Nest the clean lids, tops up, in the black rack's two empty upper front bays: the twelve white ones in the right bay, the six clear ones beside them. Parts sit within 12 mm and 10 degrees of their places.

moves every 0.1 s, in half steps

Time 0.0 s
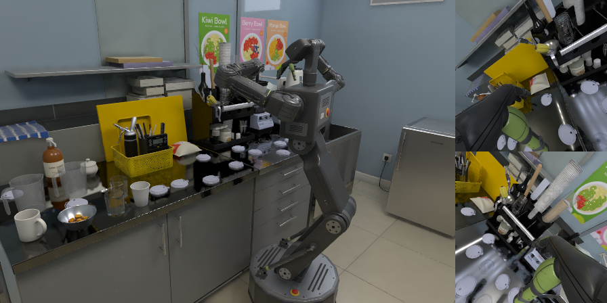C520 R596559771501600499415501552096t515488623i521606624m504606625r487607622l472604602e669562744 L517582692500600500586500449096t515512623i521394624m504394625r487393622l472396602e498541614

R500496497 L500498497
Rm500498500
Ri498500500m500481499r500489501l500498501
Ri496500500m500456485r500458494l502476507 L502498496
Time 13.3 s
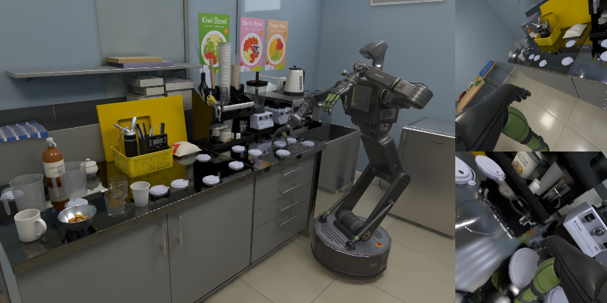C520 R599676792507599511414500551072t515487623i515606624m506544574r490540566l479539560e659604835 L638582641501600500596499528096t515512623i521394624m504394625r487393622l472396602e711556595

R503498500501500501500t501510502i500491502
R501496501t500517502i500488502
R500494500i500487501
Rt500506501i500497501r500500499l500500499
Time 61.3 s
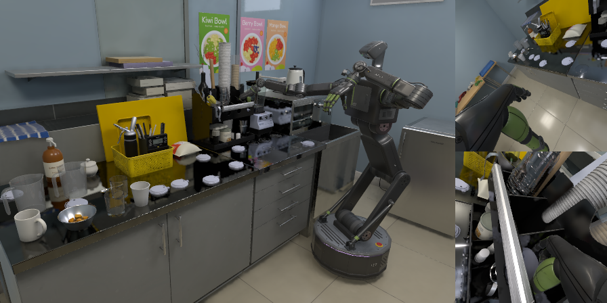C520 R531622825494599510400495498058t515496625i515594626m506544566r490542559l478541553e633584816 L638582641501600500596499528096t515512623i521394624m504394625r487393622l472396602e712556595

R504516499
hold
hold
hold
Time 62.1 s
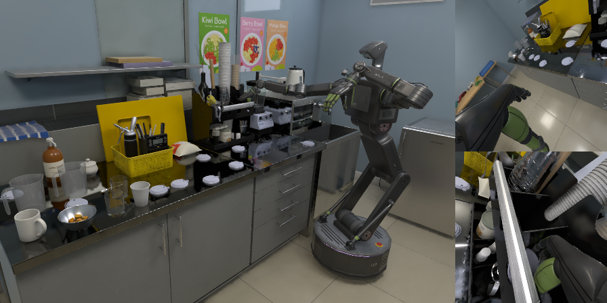C520 R531624825495599509400495498059t515496625i515595626m506544566r490542559l478541553e633585816 L638582641501600500596499528096t515512623i521394624m504394625r487393622l472396602e712556595

Rt500498500i500502500
hold
Ri500503500m500500501r500500501l500500501
Ri500504500m500500504r500500502l501499502
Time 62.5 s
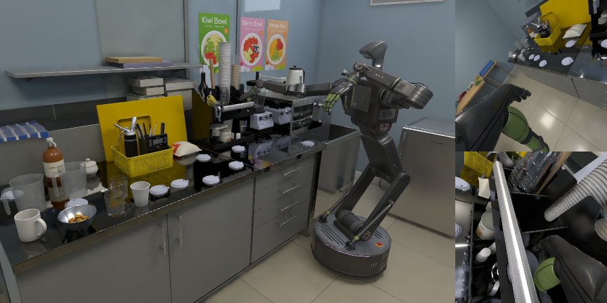C520 R531623825495599509400495498062t515494625i515599626m506544567r490541560l478541554e633585815 L638582641501600500596499528096t515512623i521394624m504394625r487393622l472396602e712556595

Rt500499500m500500506r500501503l501499504
R503494500t500498500i500502500m500500505r500501503l501499504
R503480500m500500504r500500502l500499504
R504462499r500500502l500500502
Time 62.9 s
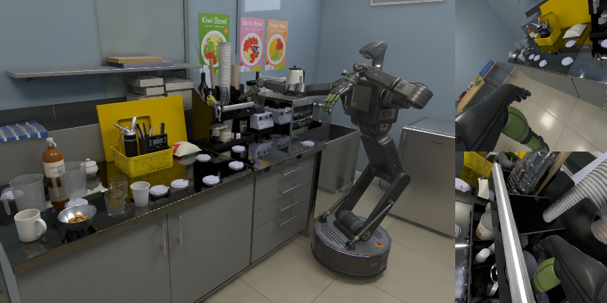C520 R531621825495599509400495498064t515493624i515601625m506543573r490542563l479539559e632584815 L638582641501600500596499528096t515512623i521394624m504394625r487393622l472396602e712556595

R504432499l500500501
R506406497i500501500r500499501
R509394495r500499501
R513398490
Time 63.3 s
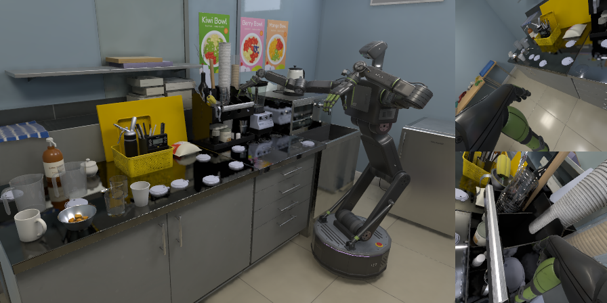C520 R531601824495599509400495498065t515492624i515602625m506543574r490541565l478539559e631576814 L638582641501600500596499528096t515512623i521394624m504394625r487393622l472396602e712556595

R523432478500498506500r500499501e512488524
R536470466500498511500
R545490463500498511500
R548494458500498514500
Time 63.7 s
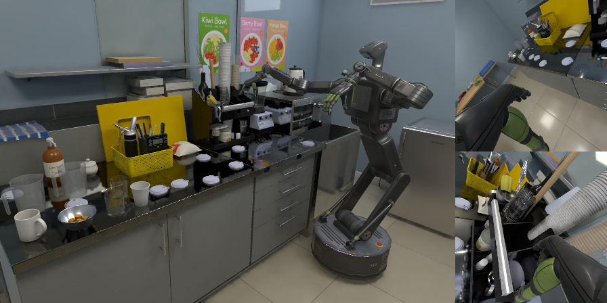C520 R538595817487599509401487497065t515492624i515602625m506543574r490540566l478539559e637578823 L638582641501600500596499528096t515512623i521394624m504394625r487393622l472396602e712556595

R560500444500498517500
R570506431498496518500
R577508424498496521500
R576508426498496521500
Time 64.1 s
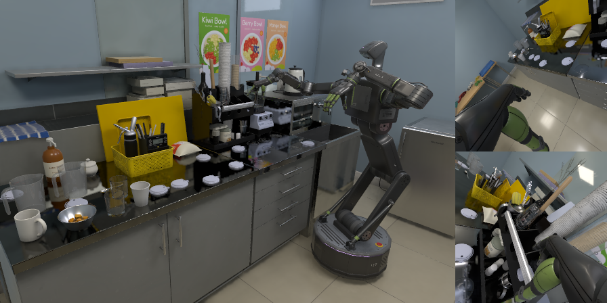C520 R552596803472595509404472495065t515492624i515602625m506543574r490540566l478539559e650584836 L638582641501600500596499528096t515512623i521394624m504394625r487393622l472396602e712556595

R558508442498496516500
R538504461498496510500
R519502479
hold
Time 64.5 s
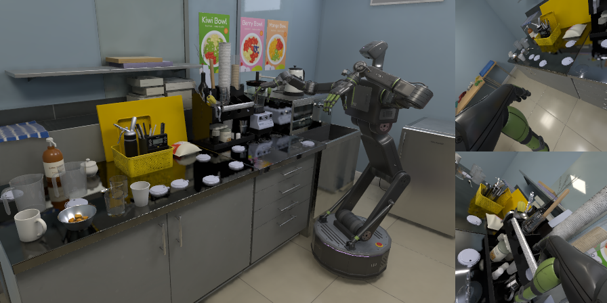C520 R559597796465593507406466493065t515492624i515602625m506543574r490540566l478539559e656584840 L638582641501600500596499528096t515512623i521394624m504394625r487393622l472396602e711556595

hold
hold
hold
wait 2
R501498501
